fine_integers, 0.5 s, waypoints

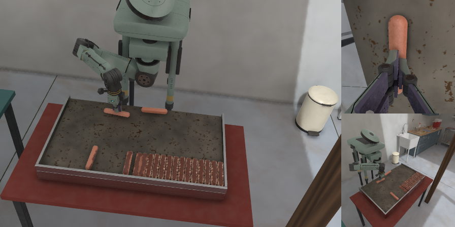R 453 -123 41, -18 2 -98, 98 -11 -18, 0. Base. Camera 1789 153 1284, -74 0 -68, -8 99 9
45348,-12303,4101,-22328,-19978,1798,0,0,0,0

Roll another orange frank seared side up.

44767,-12272,4650,-22344,-20004,1773,10,-9,-14,-1
